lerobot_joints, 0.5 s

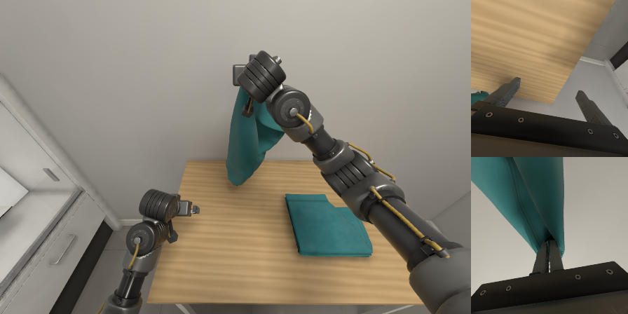R joints 69 5 -46 100 -1 -92 47, 707 -48 595, 97 1 -26, 0 100 0, 4. L joints 9 4 -14 120 -2 -101 17, 508 200 174, 47 0 -88, 0 100 0, 110. Torso joints 875. Base. Head 0 42. Camera 134 0 778, 74 0 -67, 0 -100 0
{"right_j1.pos": 69.4, "right_j2.pos": 5.4, "right_j3.pos": -45.7, "right_j4.pos": 100.1, "right_j5.pos": -1.1, "right_j6.pos": -92.1, "right_j7.pos": 47.2, "right_grip.pos": 4, "left_j1.pos": 9.2, "left_j2.pos": 4.4, "left_j3.pos": -14.0, "left_j4.pos": 120.5, "left_j5.pos": -2.1, "left_j6.pos": -101.1, "left_j7.pos": 16.8, "left_grip.pos": 100, "t1.pos": 874.9, "forward.pos": 0.0, "left.pos": 0.0, "turn_left.pos": 0.0, "pan.pos": 0.0, "tilt.pos": 42.0}

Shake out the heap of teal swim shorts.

{"right_j1.pos": 69.4, "right_j2.pos": 5.5, "right_j3.pos": -45.9, "right_j4.pos": 100.2, "right_j5.pos": -1.1, "right_j6.pos": -92.0, "right_j7.pos": 47.4, "right_grip.pos": 0, "left_j1.pos": 9.2, "left_j2.pos": 4.4, "left_j3.pos": -14.0, "left_j4.pos": 120.5, "left_j5.pos": -2.1, "left_j6.pos": -101.1, "left_j7.pos": 16.8, "left_grip.pos": 100, "t1.pos": 875.0, "forward.pos": 0.0, "left.pos": 0.0, "turn_left.pos": 0.0, "pan.pos": -0.1, "tilt.pos": 42.1}
